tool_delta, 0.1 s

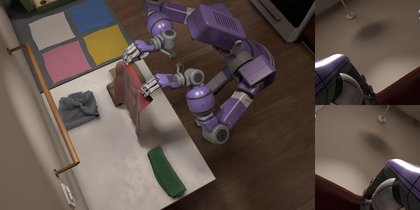R -130 1123 746, -75 42 -52, -37 -91 -19, 0, tips 16 42 124, 21 53 126, 3 49 126, -12 47 121. L -60 1124 614, -85 41 -33, 37 91 19, 0, tips 15 -42 124, 22 -49 125, 3 -48 125, -13 -47 122. Base. Camera 2415, 0 90 44, 100 0 0

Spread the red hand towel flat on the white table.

R498500500500500500500t506538477i498474487m502484491r500500500 L501500501500500500500t506462477i495526486m502511493r500500500 B500520500
